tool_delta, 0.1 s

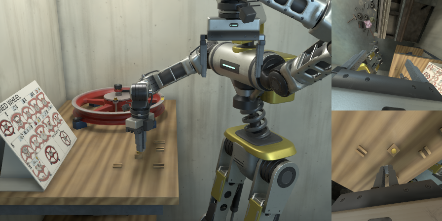R -97 552 1210, -1 100 -1, 56 1 83, 11. L 146 183 812, 0 100 0, -100 0 7, 110. Base. Camera 616, 0 32 95, 100 1 0

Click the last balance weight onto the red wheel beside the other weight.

R523548488499500512489 L500500500 B500500500
